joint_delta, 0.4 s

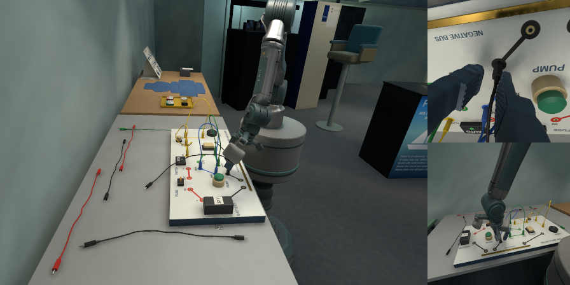R joints -84 29 127 -42 30 127, 161 415 76, 34 -2 -94, 9 100 1, 20. Torso joints 192. Base. Camera 56 1347 629, 17 -88 -44, -97 -22 7

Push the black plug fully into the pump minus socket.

R487474496537525471500 B500500500
